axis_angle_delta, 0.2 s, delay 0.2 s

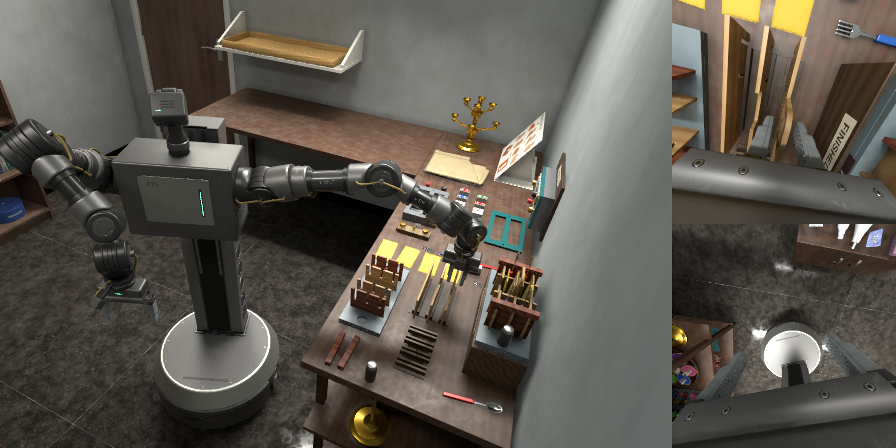R 455 -35 161, 0 0 -100, 0 -100 0, 110. L 183 897 125, 0 0 -100, 37 93 0, 30. Base. Camera 1221 489 1063, -81 0 -58, -4 100 6

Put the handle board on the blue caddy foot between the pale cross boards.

right position: 0.0 -0.1 0.0
left position: 0.0 -0.1 -0.8; rotation: 0.12 -0.33 0.93 0.3
base: 0.0 0.0 0.0
